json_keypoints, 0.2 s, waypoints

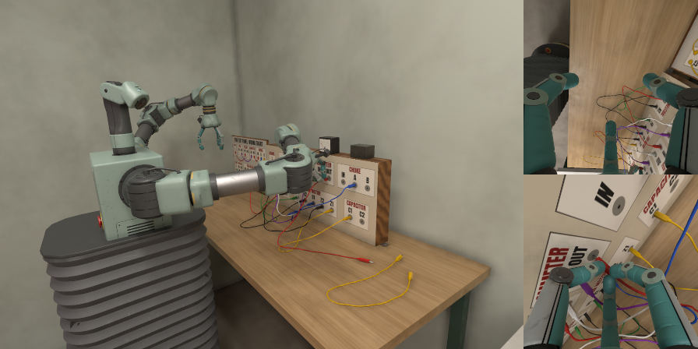R 684 -124 1030, 63 -1 -77, -77 1 -63, 7, tips 0 -17 147, 8 3 142, -8 3 142. L 445 343 1150, 5 4 -100, 74 67 7, 94, tips 0 55 146, 48 -28 147, -48 -27 147. Base. Camera -69 -943 1330, 50 83 -24, 85 -52 -6
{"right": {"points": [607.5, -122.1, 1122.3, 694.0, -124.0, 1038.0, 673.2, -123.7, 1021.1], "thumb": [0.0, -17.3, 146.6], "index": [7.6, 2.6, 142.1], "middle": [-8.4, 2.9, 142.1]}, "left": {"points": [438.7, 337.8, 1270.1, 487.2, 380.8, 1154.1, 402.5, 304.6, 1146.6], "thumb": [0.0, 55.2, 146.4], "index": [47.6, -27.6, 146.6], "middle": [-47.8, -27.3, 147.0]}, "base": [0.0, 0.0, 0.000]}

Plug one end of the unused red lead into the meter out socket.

{"right": {"points": [619.1, -123.4, 1124.1, 703.1, -125.3, 1037.8, 687.6, -125.1, 1025.1], "thumb": [0.0, -17.6, 146.6], "index": [-2.1, -0.6, 136.5], "middle": [0.8, 1.5, 137.4]}, "left": {"points": [439.1, 337.7, 1270.0, 487.7, 380.9, 1154.0, 402.8, 304.5, 1146.5], "thumb": [0.0, 54.5, 146.3], "index": [47.8, -27.3, 146.5], "middle": [-48.1, -27.4, 147.0]}, "base": [0.1, 0.0, 0.000]}
